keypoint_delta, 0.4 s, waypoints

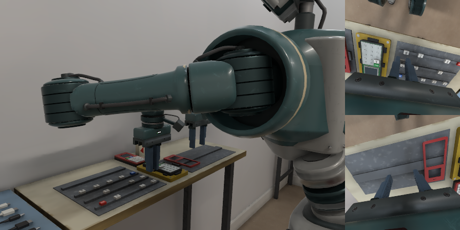R 102 283 1009, 0 100 0, -64 0 -77, 55. L -52 288 766, 0 100 0, -65 0 -76, 14. Base. Camera 341, 0 17 99, 100 -2 0

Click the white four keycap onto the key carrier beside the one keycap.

R500500500500500500500499500 L535504556501500503495500497 B499500500
